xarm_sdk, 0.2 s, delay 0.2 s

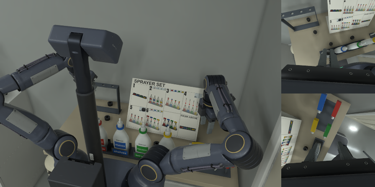R 298 -378 1138, 0 0 -100, -89 -46 0, 52. L 324 151 1255, 47 -17 -87, -34 -94 0, 7. Base. Camera -577 -304 1891, 80 20 -57, 24 -97 -1
right.set_servo_cartesian([298.3, -377.9, 1138.0, -179.9, 0.0, -62.5])
right.set_gripper_position(403)
left.set_servo_cartesian([323.6, 150.6, 1254.6, 180.0, -29.9, -20.2])
left.set_gripper_position(57)
base.move(0.0, 0.0, 0.0)

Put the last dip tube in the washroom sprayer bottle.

right.set_servo_cartesian([298.2, -377.9, 1138.0, -179.9, 0.0, -62.5])
left.set_servo_cartesian([323.3, 150.7, 1179.9, 180.0, -29.9, -20.1])
left.set_gripper_position(0)
base.move(0.1, 0.1, 0.0)
